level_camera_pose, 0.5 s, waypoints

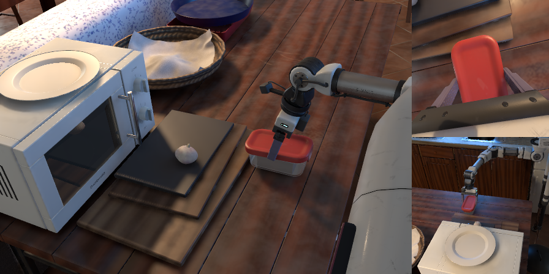R 146 710 880, -24 97 10, 42 1 91, 97. Camera 1561, -4 61 79, 100 6 0
R536677470476597510542501591097

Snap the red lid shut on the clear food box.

R537682470472595512542501591087
